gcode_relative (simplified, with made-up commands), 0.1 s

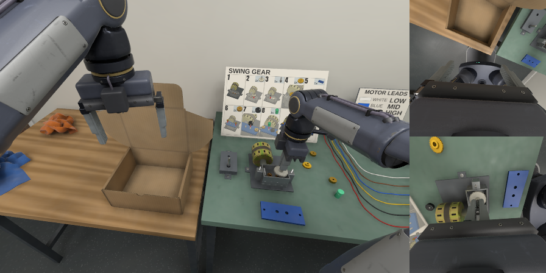R 400 -335 86, 0 0 -100, -96 29 0, 6. L 369 77 300, 0 0 -100, 0 -100 0, 110. Base. Camera 56 -16 535, 76 -14 -64, -18 -98 0

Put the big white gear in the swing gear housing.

T1 G91 G1 X1.2 Y0.8 Z-1.8 A0.0 B0.0 C0.0 S0.0
